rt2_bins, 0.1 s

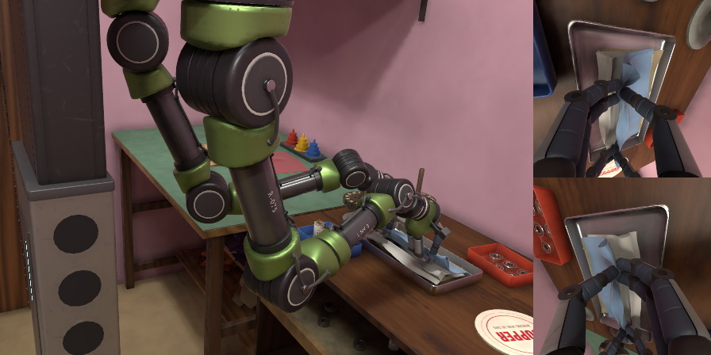R 682 -97 863, 38 0 -92, -92 0 -38, 0, tips 0 -13 143, 12 0 143, -12 -2 145. L 690 59 868, 38 0 -92, 92 -1 38, 0, tips 0 5 145, 12 -9 146, -12 -9 147. Base. Camera -225 -844 1445, 48 81 -35, 87 -49 6

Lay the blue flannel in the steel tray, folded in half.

0 127 128 127 128 128 128 255 128 128 128 128 128 128 128 128 128 126 128 127 127 129 128 255 128 128 128 128 128 128 128 128 128 128 128 128
